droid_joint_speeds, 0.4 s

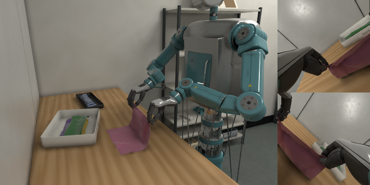R joints 32 39 -67 122 -14 -68 73, 449 -107 129, 37 10 -92, 92 12 38, 0, tips 17 46 121, 21 56 124, 4 54 123. L joints 29 33 -65 122 -21 -81 77, 447 116 130, 39 -1 -92, -92 -8 -38, 0, tips 12 -49 121, 22 -56 126, 4 -51 123. Torso joints 367. Base. Camera 832 919 532, -36 -89 -29, -93 38 -2

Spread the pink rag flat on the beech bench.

[-0.31, 0.00, -0.11, -0.05, -0.51, 0.05, 0.20, 1.00, 0.000, 0.000, 0.000, 0.000, 0.000, 0.000, 0.000, 0.000, 0.000, -0.26, 0.02, -0.15, -0.06, -0.40, 0.08, 0.20, 1.00, 0.000, 0.000, 0.000, 0.000, 0.000, 0.000, 0.000, 0.000, 0.000, 0.000, 0.000, 0.000, 0.000]
